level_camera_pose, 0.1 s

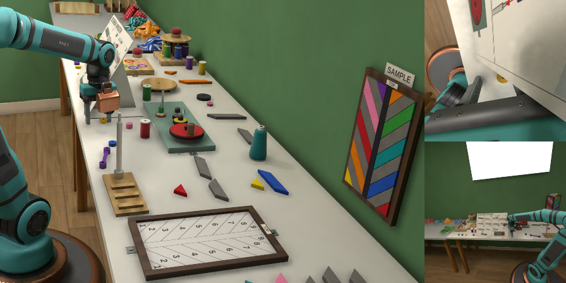R -320 675 1613, 0 100 -1, 88 1 47, 60. Base. Camera 690, 3 41 91, 100 -8 0
R420669653500600499588501547060 B500500500

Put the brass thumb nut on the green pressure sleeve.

R420669653500600500588500547020
